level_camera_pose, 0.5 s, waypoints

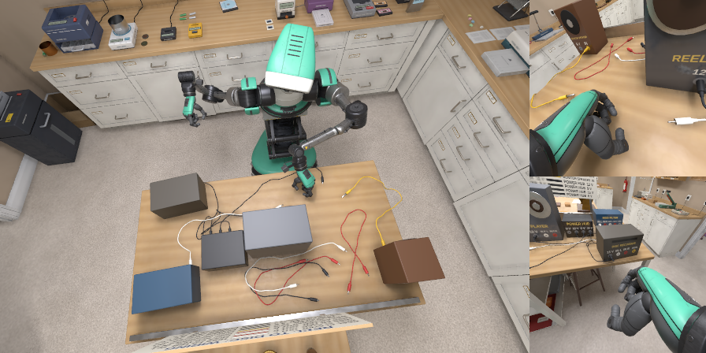R -368 955 758, 42 87 -24, -49 0 -87, 14, tips 17 26 107, 17 67 108, 6 44 74, -10 41 66, -21 39 59. L 115 1080 417, -24 94 -24, -76 -3 65, 15, tips 17 -26 106, 17 -68 108, 6 -44 74, -10 -40 66, -22 -39 59. Base. Camera 1110, -5 90 43, 100 5 0
R408739440542587476451500413014t500500500i500500500m500500500r500500500l500500500 L529770354476594476424497565015t500500500i500500500m500500500r500500500l500500500 B500500500

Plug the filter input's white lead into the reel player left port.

R408739440542587476451500413015 L506771340462591482451497587015t500501501
